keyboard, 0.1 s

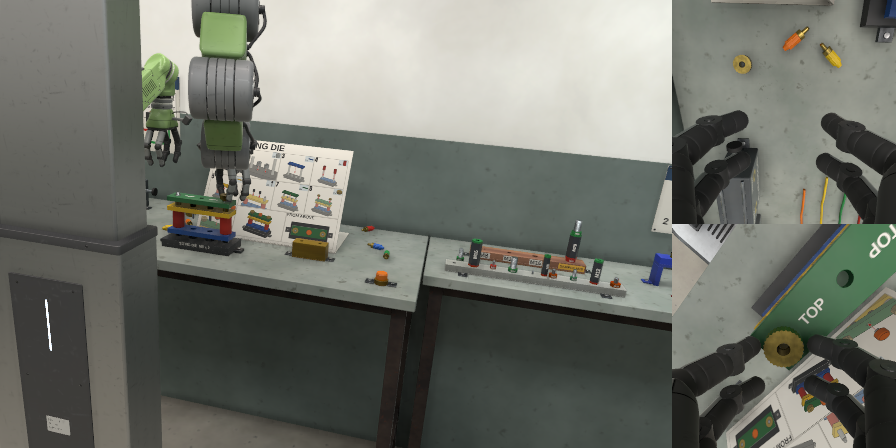R -244 346 1320, 0 100 0, -52 0 85, 35, tips 19 -25 146, 18 26 147, -18 24 146, -18 -24 146. L -487 313 1531, 0 100 0, -23 0 -97, 56, tips 18 36 146, 18 -36 146, -18 -36 146, -18 35 146. Base. Camera 499, 2 30 96, 100 -7 0

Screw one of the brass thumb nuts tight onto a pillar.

R> a3 w2 q12
